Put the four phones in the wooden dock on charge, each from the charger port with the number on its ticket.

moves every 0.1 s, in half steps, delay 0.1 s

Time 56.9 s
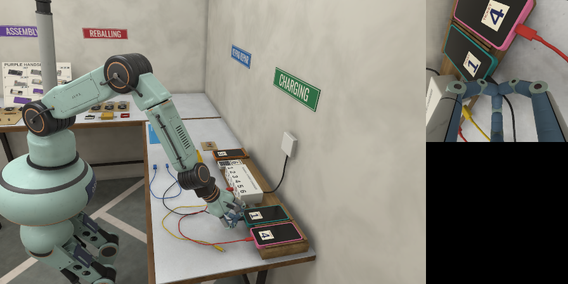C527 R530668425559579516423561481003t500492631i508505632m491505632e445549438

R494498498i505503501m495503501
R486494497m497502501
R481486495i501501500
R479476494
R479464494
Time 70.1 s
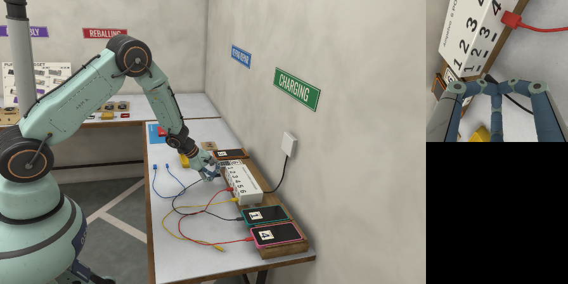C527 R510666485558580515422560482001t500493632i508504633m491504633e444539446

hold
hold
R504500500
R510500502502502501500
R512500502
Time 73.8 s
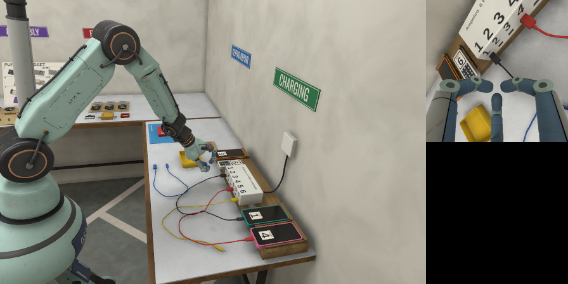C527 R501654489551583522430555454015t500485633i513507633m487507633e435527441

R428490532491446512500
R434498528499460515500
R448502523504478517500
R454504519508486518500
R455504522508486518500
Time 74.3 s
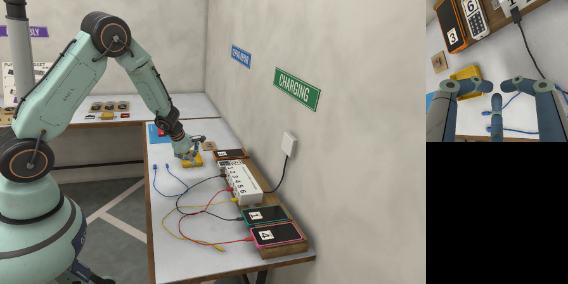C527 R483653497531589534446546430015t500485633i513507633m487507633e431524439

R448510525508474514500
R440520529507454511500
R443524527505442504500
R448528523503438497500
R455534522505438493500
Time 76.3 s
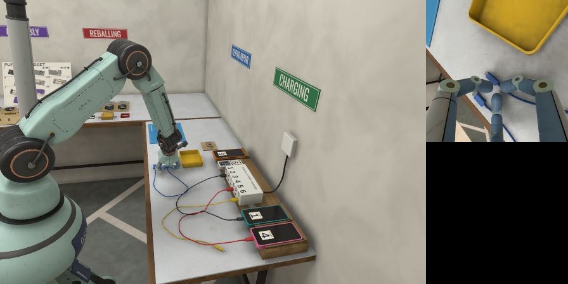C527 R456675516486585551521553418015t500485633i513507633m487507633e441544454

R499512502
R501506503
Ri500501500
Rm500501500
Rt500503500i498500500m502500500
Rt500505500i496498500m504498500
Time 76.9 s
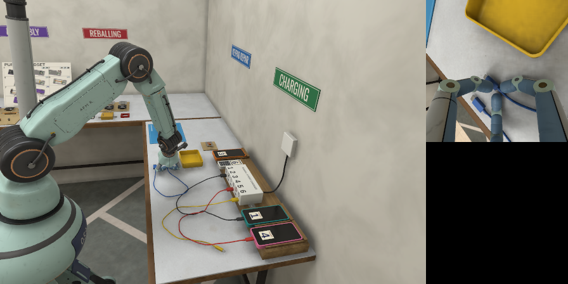C527 R456677516486585551521553418014t500485633i513507632m487507632e442545454

Rt500505500
Rt500505500i496498500m504498500
Rt500505500i496498500m505498500
R500502500t500505500i496498500
Rt500500499i498500499m502500499
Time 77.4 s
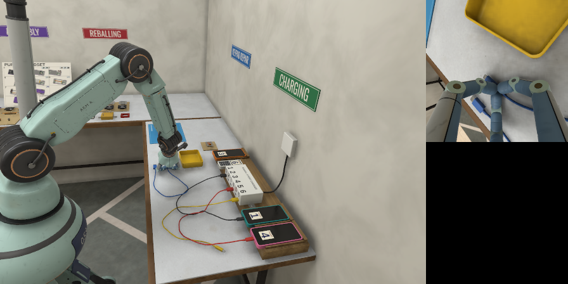C527 R456677516486585551521553418003t500492633i509504634m491504633e442545454

R500500500t500502497i495498496m504499496
R500494500i494498495m505498495
R500488500i495498496m505498496
R500482500t500502499m505498497
R500476500
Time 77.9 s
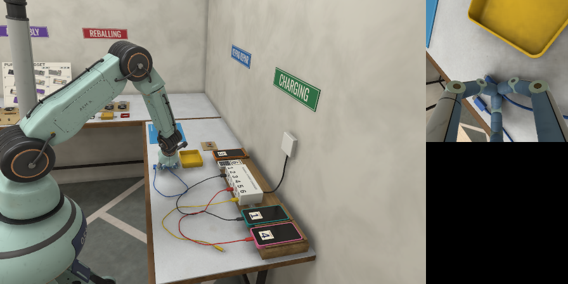C527 R456675516486585551521553418001t500493631i508504632m491504632e441543453

R500470500
R500464500
R500458500
R500468500
hold
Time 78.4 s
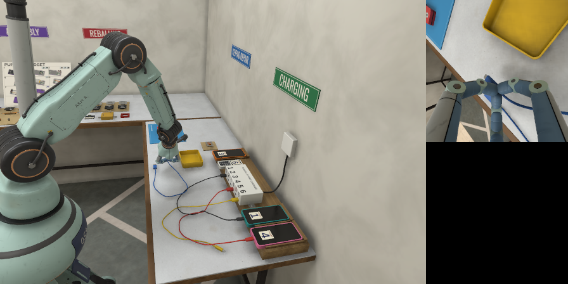C527 R456665516486585551521553418001t500493631i508504632m491504632e438536450

hold
hold
hold
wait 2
R502482501500510500500
R506462502498520499500
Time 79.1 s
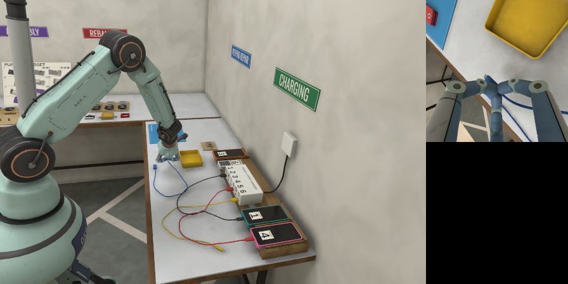C527 R456664517487585552519553418001t500493631i508504632m491504632e437535449

R511456504497532501500
R519460507497542503500
R528464511498550506500
R536470513500556504500
R549474517499560497500
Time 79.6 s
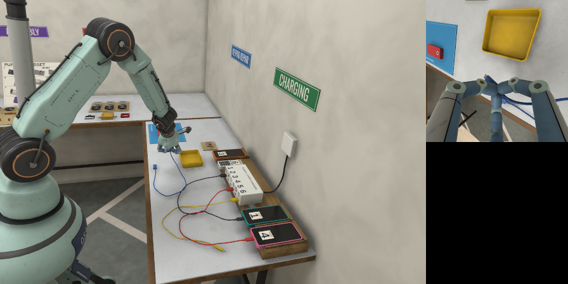C527 R463654519506586551482552416001t500493631i508504632m491504632e430528446

R561478521496556488500
R573494528493550478500
R580508531492548471500
R567518527499550480500
R547522522509556493500
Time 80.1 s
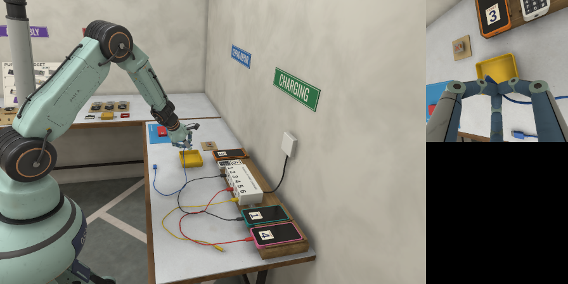C527 R482653525542583536452554431001t500493631i508504632m491504632e429533455

R536530513515560501500
R532534512516558502500
R530536511515552499500
R528536511515546499500
R529534509513536499500
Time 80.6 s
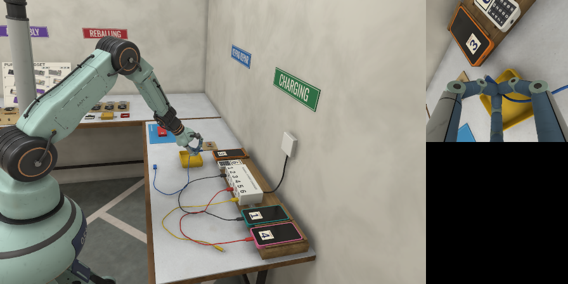C527 R492662527556580522426560471001t500493631i508504632m491504632e431545464

R529528509510526497500
R529522509505516498500
R525514507503506497500
R516506504
hold
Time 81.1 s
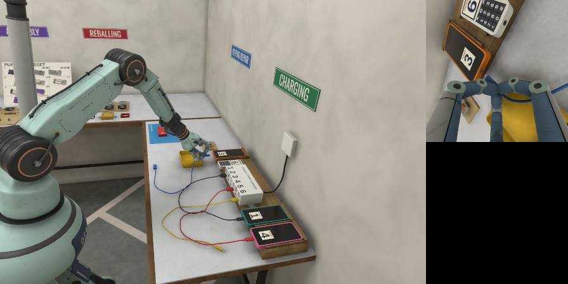C527 R498667529560578518424563485001t500493631i508504632m491504632e433552468

hold
hold
R504502501
R508502501499502502500
R510502502
R510502502501502503500
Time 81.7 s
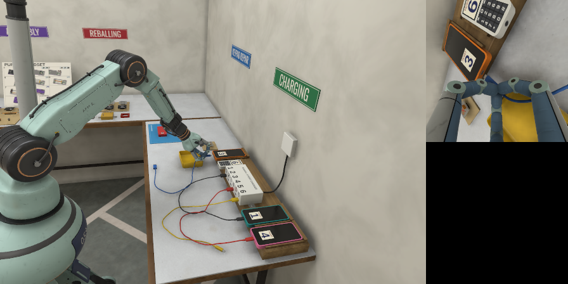C527 R500668529560578518423562485001t500493631i508504632m491504632e434553468

R508502501
R508500501
R507500503
R507500503
R506500502
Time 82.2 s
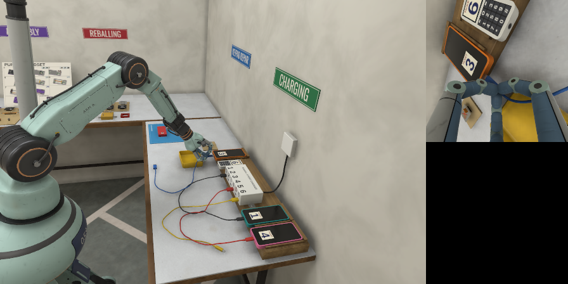C527 R502668530559579518423562486001t500493631i508504632m491504632e435554468

hold
hold
R506500500
R510500502
R512502502
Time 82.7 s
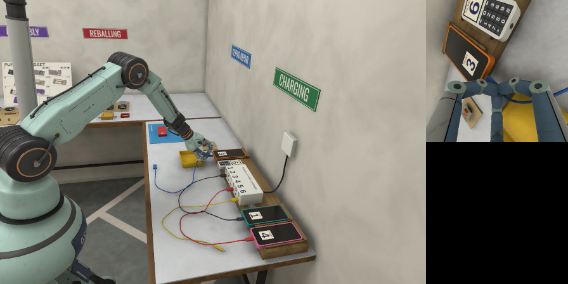C527 R502668530559579518423562486002t500494631i509505632m492505632e435554468

R514502503
R514500503
R514500503
hold
hold
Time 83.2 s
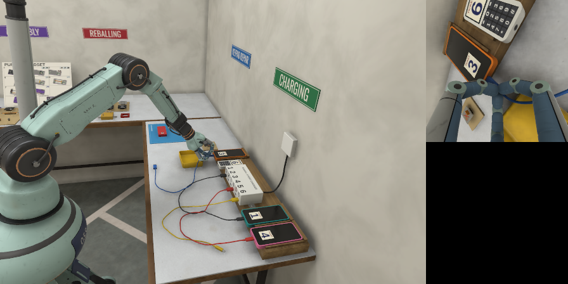C527 R504668531559579518423562486002t500494631i509506632m492506632e436555468

R504502500
R501502498t500498500i497497498m502497498
R501502498t500494502i501500500m499500500
R499500497t500492502i504502501m496502501
R494498498t500493502i505503501m496502501
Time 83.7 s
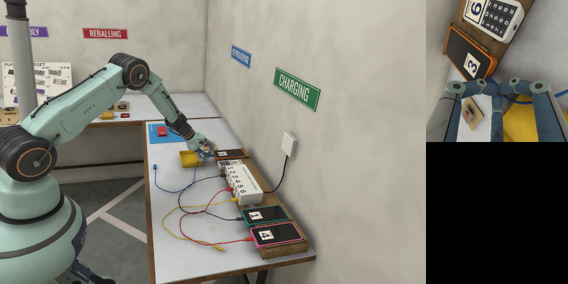C527 R503668530559578518423562486005t500490632i509505632m491506632e436555468

R488494498m496502501
R482486495i501501500m498501500
R479476494
R475466493497494501500
R470462489495488502500
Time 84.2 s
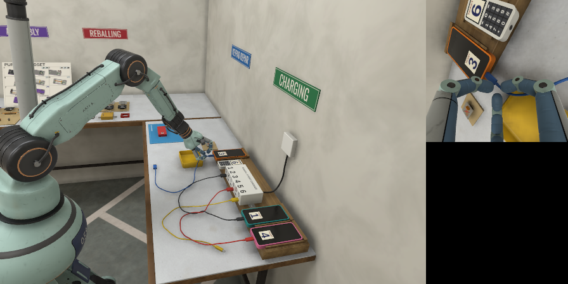C527 R499664529559578518423562485014t500485633i513508633m487508633e433549466

R465462485490476503500
R461468483486466503500
R455472478483456504500
R449478476481448506500
R448484474481444504500
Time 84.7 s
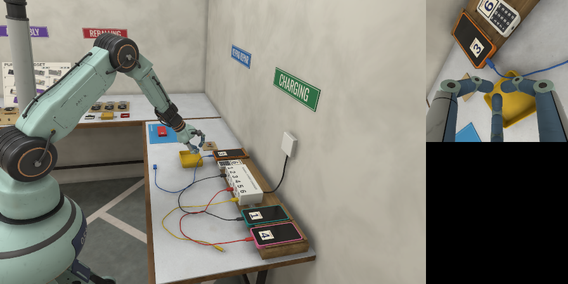C527 R488655525551582526430556456014t500485633i513508633m487508633e429536458

R446488473484442503500
R437492468491442507500
R427496462499448515500
R427506462506462519500
R432514466509474523500
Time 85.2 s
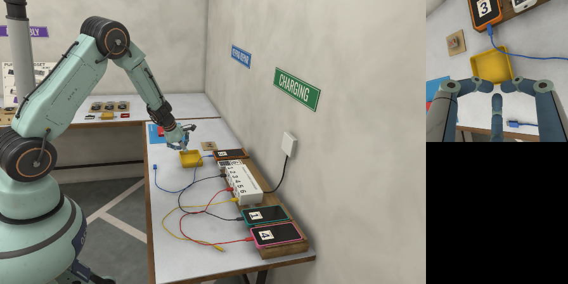C527 R470652517528587540459548423014t500485633i513508633m487508633e426526447

R436518467511478521500
R437524468511464511500
R440530471508446501500
R443538474507440494500
R448544478507444492500
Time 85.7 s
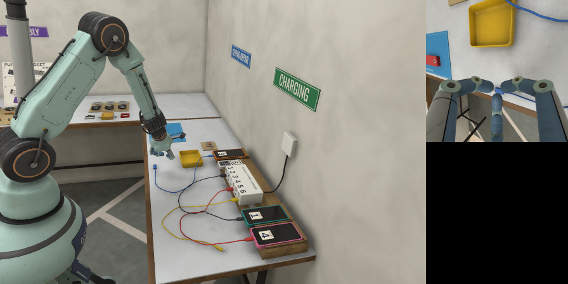C527 R453658509503586552484551416014t500485633i513508633m487508633e430526445

R458550486509452493500
R467552492508460495500
R479548499506472496500
R488538504503482499500
R494522504502490501500
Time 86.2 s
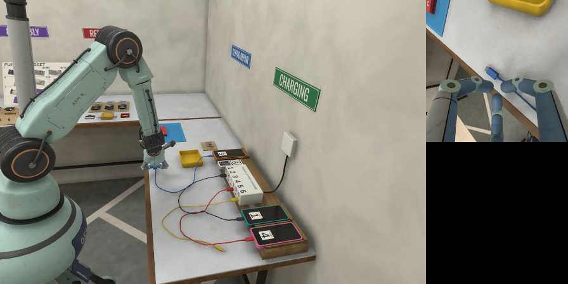C527 R443670507488582556518557420014t500485633i513508633m487508633e437536450

hold
hold
hold
R501506513
R503514525498500499500
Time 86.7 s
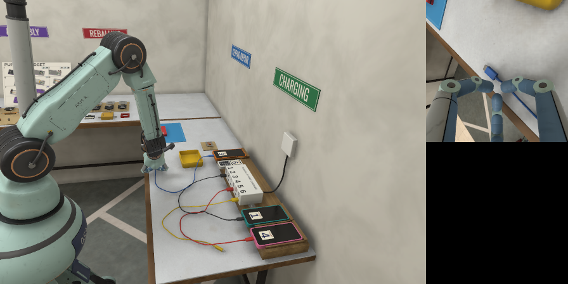C527 R443673508486582556520558421014t500485633i513508633m487508633e438538451

R500518523
R498516516
R498514506
R499510502
hold
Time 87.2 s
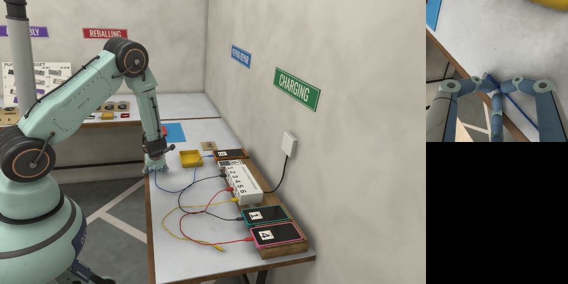C527 R443676512486582555520557420014t500485633i513507633m487507632e439541455

Rt500506500i496498500m504498500
hold
Rt500505500i495498500m504498500
Rt500505500i495498500m504498500
Rt500500499i495498500m504498500
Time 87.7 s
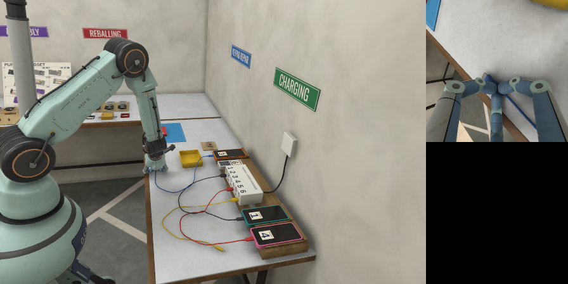C527 R443677512486582555520557420004t500491633i508505633m490505633e438541455

Rt500501499i499499499m501500499
Rt500502498i497498497m504499497
Rt500505498i495497496m506498496
Ri495497496
R501498503
R501492503i495497496
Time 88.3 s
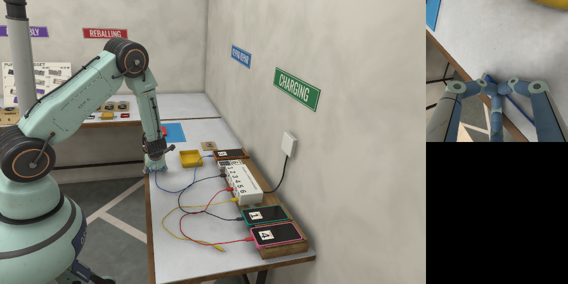C527 R443677512486582555520557420001t500494632i508504633m491505633e438541455

R500486500
R500480500
R500474500
R498468499
R498462499
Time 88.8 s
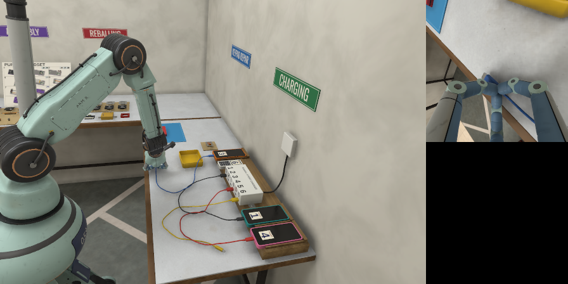C527 R443671512486582555520557420001t500494632i508504633m491505633e436536452

R500460500
R500474500
R500492500
hold
hold
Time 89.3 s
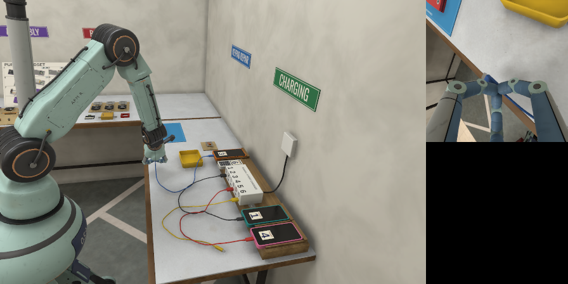C527 R443665512486582555520557420001t500494632i508504633m491505633e434532449

hold
R506478496500506500500
R514456490498514499500
R526446478495524502500
R540444468492534505500
R550446463489544507500
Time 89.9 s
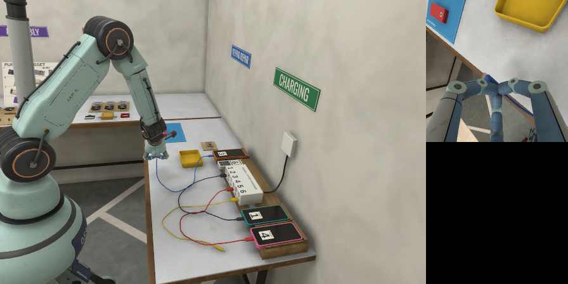C527 R447656509492583555508555417001t500494632i508504633m491505633e429524442

R557450457486554508500
R562458455489560507500
R565468452490562503500
R574476447491558496500
R582484441492552486500
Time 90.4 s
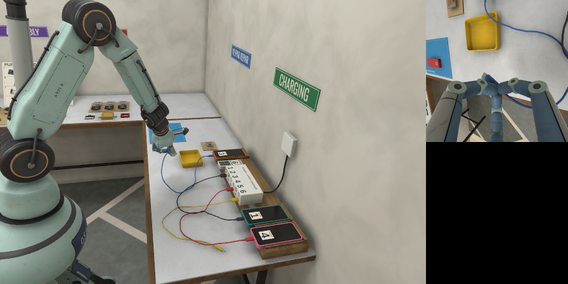C527 R464644496514589544462546420001t500494632i508504633m491505633e423515431

R586496436489540479500
R587506435486534475500
R585518438491536479500
R587528441498544482500
R580540447507552488500
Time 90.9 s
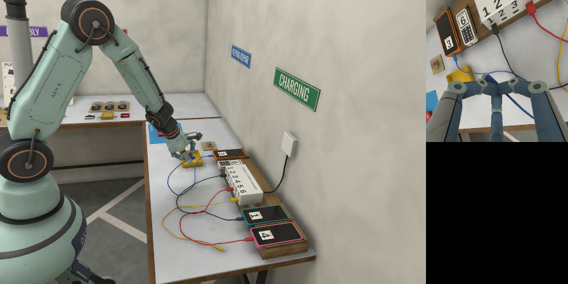C527 R489645478543586526442549435001t500494632i508504633m491505633e428518430

R570550456515556493500
R561558468519552496500
R555560478519544496500
R549556489517532496500
R546550498514522497500
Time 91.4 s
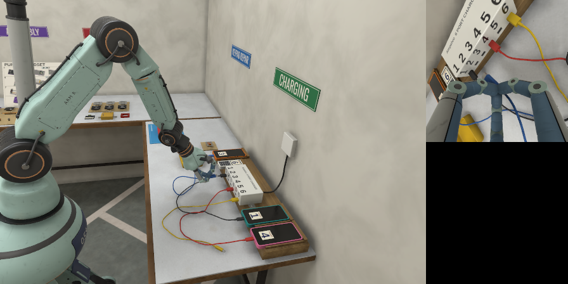C527 R507659469556581515423558474001t500494632i508504633m491505633e442531436

R537534503508512497500
R530518505503506497500
R516506504
R504504501
hold
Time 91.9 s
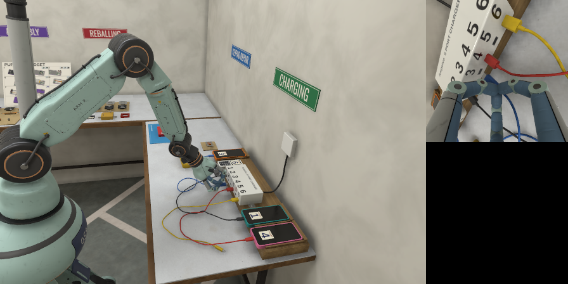C527 R515665469559579514422561484001t500494632i508504633m491505633e447537438

R500500500
hold
R502500501
R507502503501498503500
R509502504500496504500
R509502504502494507500
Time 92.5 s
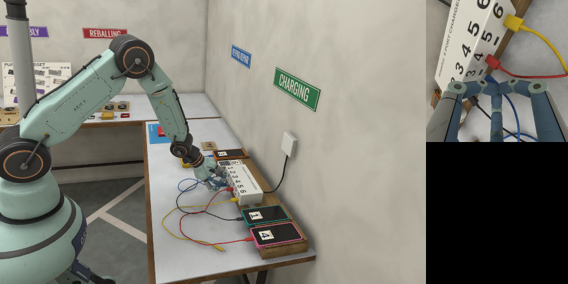C527 R516666470558580515422560483001t500494632i508504633m491505633e448537437

R509502504
R509500504
R509500504
R508500501
R508500501
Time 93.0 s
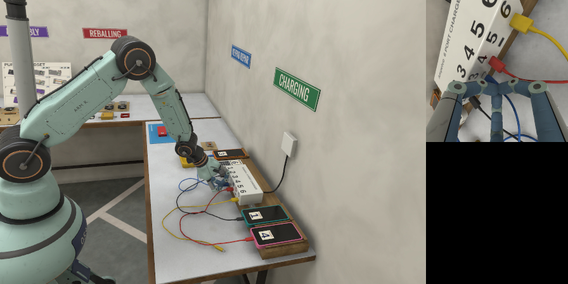C527 R518666471556581517421558482001t500494631i507505633m491505633e449538437

Rm505497496
hold
hold
R510500502500504500500
R514500503500506500500
R516498504500508500500
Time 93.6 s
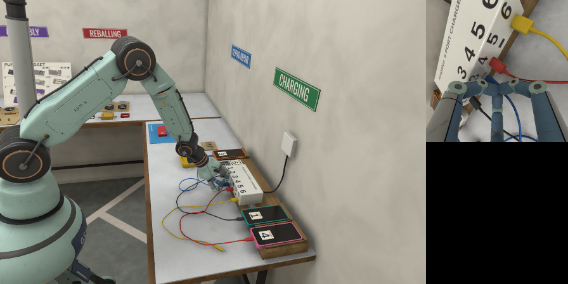C527 R519666471556582516420558484001t500495631i508506633m491506633e449538437

R520498503501508498500
R524500505501508498500
R524500505501508498500
R522500504
R520502503
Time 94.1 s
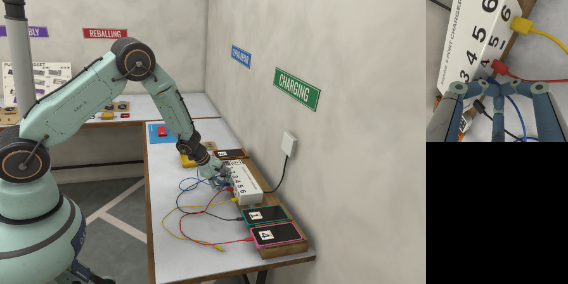C527 R521665471557581513419558489002t500496631i508508633m491508632e449539438

R514502503498502499500
hold
hold
hold
R508500501
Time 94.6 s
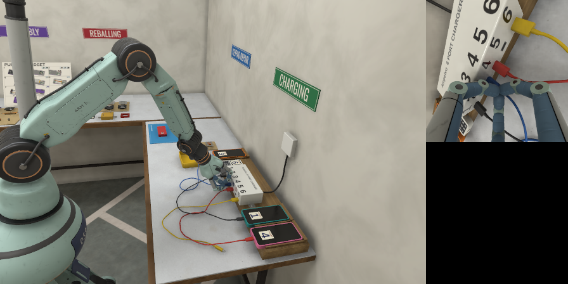C527 R521665471556582511419558489002t500496630i508508633m491509632e449539438

R503500499t500497501i497495498m503495498
R501500498t500493502i502498499m499497500
R501500498t500490502i505500500m496500500
R496498499t500491502i506501500m496500500
R491496496m496500500
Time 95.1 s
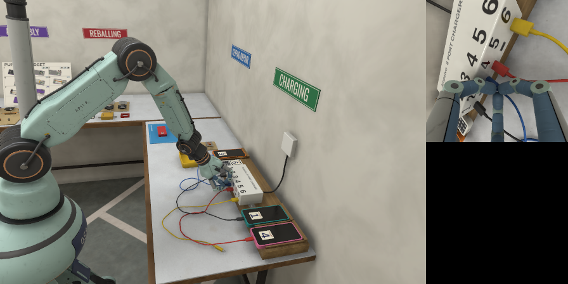C527 R520665471557581511419558489009t500488632i510506632m488507632e448539438

R482486495t500496501i505502501
R478476491m499500500
R474462484501502498500t500501500i501501500
R475458471503504499500t500501500i499500500
R472462444502510501500
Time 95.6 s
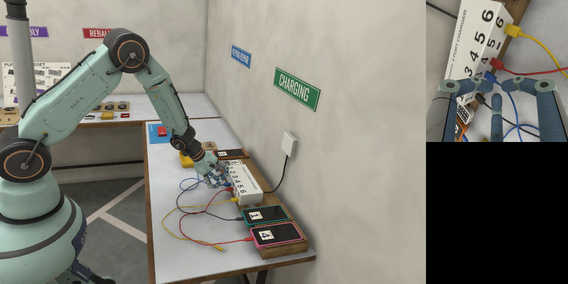C527 R514657467558581511420559491015t500485633i514508633m487507632e443531435

R473472419499516502500
R472484404499522502500
R474492398499526502500
R475498396499528502500
R475504396499530502500
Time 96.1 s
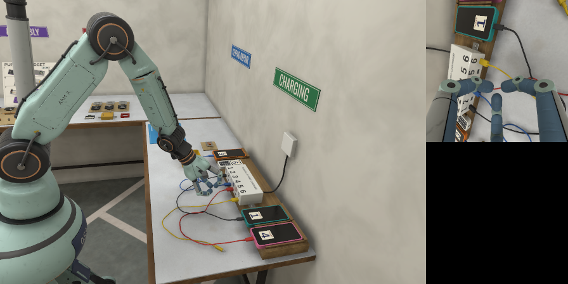C527 R507653442558582500419558508015t500485633i514508633m487507632e438522424

R475510396499530502500
R476518399499530504500
R478526400497530503500
R480536407496530505500
R487544422498526506500
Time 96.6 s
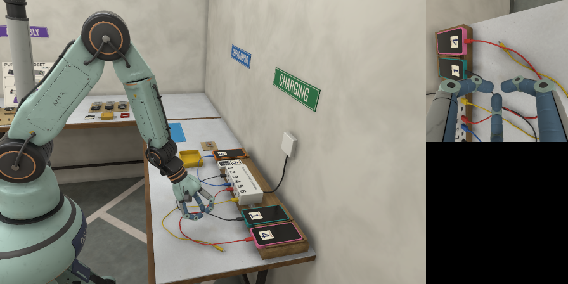C527 R500659414553583483422556530015t500485633i514508633m487507632e442523417

R495550440498520506500
R502548460496512505500
R506540479497508503500
R505524491499504502500
R501508498
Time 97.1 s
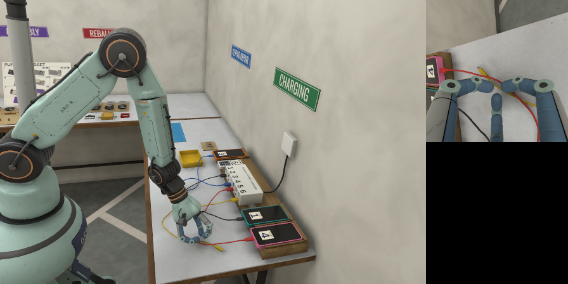C527 R500670404548585476424553537015t500485633i514508633m487507632e451531415

hold
hold
hold
hold
R507506498500490500500
R516512497499480502500
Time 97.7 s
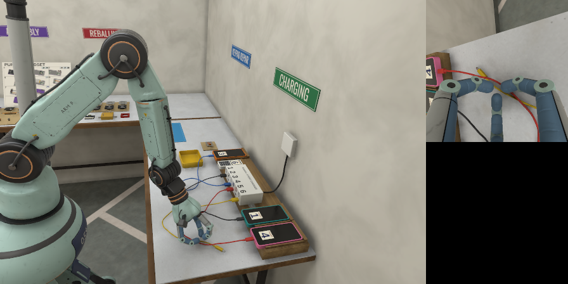C527 R501670404548585478423553535015t500485633i514508633m487507632e451532414

R519514496497478501500
R519512496497480501500
R510506497499488502500
R503502499
hold
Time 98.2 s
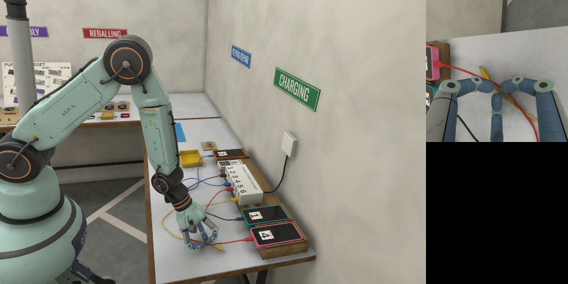C527 R504673403550585484418552523015t500485633i514508633m487507632e453534412

hold
hold
R501502498501514498500
R501506496501528498500
R501506496501534498500
R503506497503532499500
